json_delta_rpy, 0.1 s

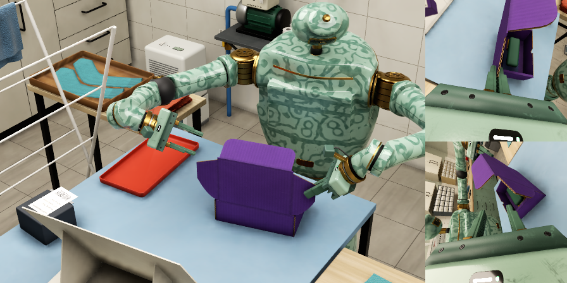R 574 -200 219, -26 88 -39, 61 -17 -78, 45. L 601 136 164, 3 -74 -68, -100 -4 1, 3. Base. Camera 1925 470 1186, -77 -35 -54, -40 92 -2

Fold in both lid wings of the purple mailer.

{"right": {"position": {"x": 4.4, "y": -1.2, "z": -2.5}, "rotation": {"roll": -1.5, "pitch": -6.8, "yaw": 2.6}}, "left": {"grip": 0.04}}
